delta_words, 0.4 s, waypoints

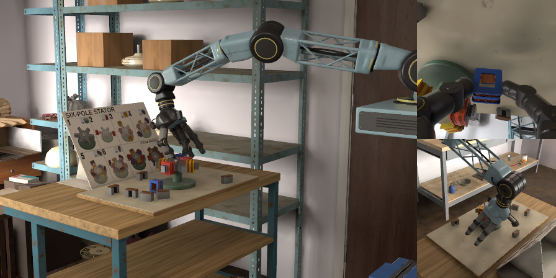R -115 437 2154, 23 93 -30, 67 8 74, 34, tips 0 -29 175, 30 106 171, 0 28 178, -30 106 170. Camera 1385, 0 17 98, 100 0 0

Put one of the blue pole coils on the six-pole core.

R left 37 up 9 near 26 cw 26 close 15t500519493i500495503m500469488r500492504
